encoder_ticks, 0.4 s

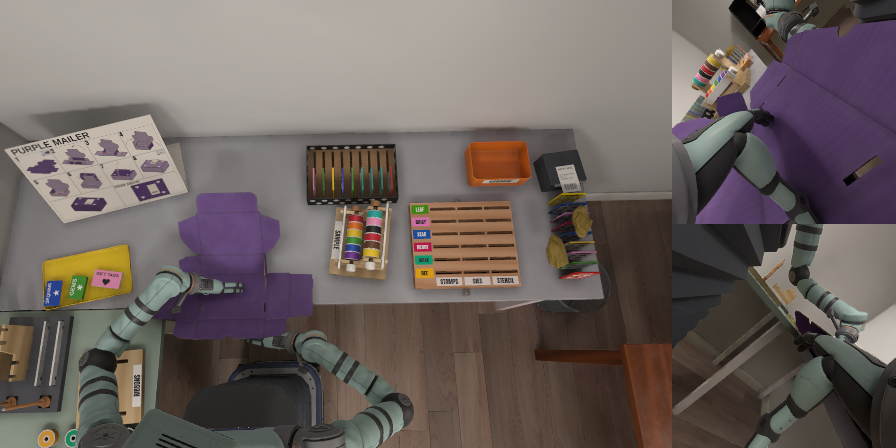R joints 13 45 -46 118 82 -37 -39, 309 -47 761, 13 43 -90, 15 88 44, 81, tips 12 -31 89, 18 110 90, 4 109 92. L joints 42 37 -37 94 100 -84 -21, 462 92 800, -1 -2 -100, -5 100 -2, 81, tips 10 31 88, 18 -110 89, 3 -111 90. Torso joints 229. Base. Camera 276 -283 2206, 27 0 -96, -3 -100 -1
2200,2557,1530,3394,2984,1631,1599,81,12,-31,89,18,110,90,4,109,92,2528,2466,1625,3119,3191,1095,1810,81,10,31,88,18,-110,89,3,-111,90,229,0,0,2048

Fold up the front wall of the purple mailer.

2241,2549,1567,3507,2798,1457,1898,81,12,-31,89,18,110,90,3,113,89,2522,2461,1623,3106,3188,1098,1796,81,11,29,91,18,-110,89,3,-106,94,229,0,0,2048
